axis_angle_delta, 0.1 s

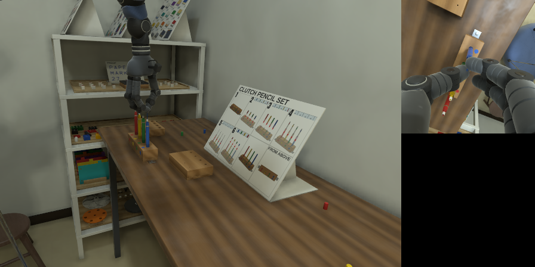R 616 -28 193, 6 -1 -100, -98 -17 -6, 0, tips 0 -9 175, 15 5 174, -15 17 178. Base. Camera 178 -846 412, 62 72 -32, 77 -64 5

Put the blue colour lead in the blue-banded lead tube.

position: -0.1 -0.1 -1.9; rotation: 0.70 -0.71 -0.07 0.2; thumb: 0.0 0.2 0.0; index: 0.0 -0.2 -0.1; middle: 0.0 0.0 0.0
base: 0.0 0.0 0.0
